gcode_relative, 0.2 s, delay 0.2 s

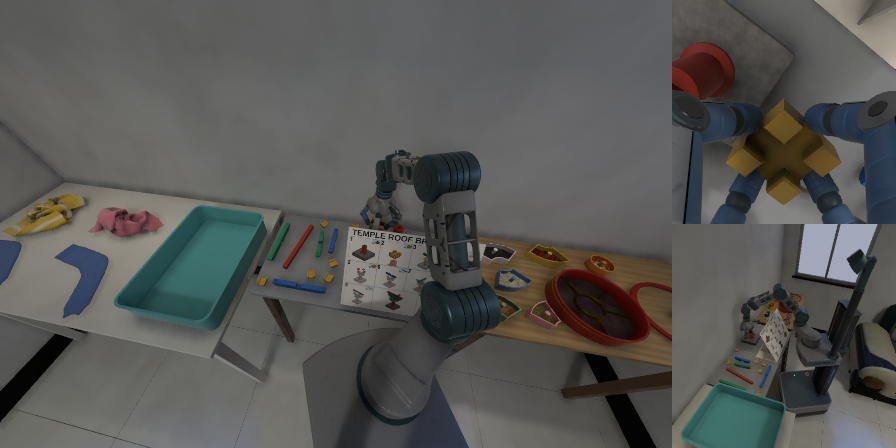R 564 -181 871, 0 1 -100, 57 82 1, 51, tips 0 -35 157, 34 0 157, 0 35 157, -35 0 157. Base. Head -15 48. Camera 16 142 1552, 65 -17 -74, -26 -97 0

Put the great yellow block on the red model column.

G91 G1 X-8.3 Y-30.9 Z12.4 A0.2 B-0.2 C3.0 S35.6
